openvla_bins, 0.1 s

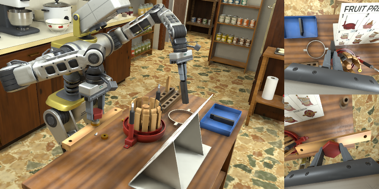R -161 64 956, -7 90 44, -50 35 -80, 48. L 191 -80 1288, 14 96 23, -72 25 -64, 8. Base. Camera 764, 7 -90 -44

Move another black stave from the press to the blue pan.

128 128 128 128 128 128 88 149 131 137 122 125 120 0 128 128 128
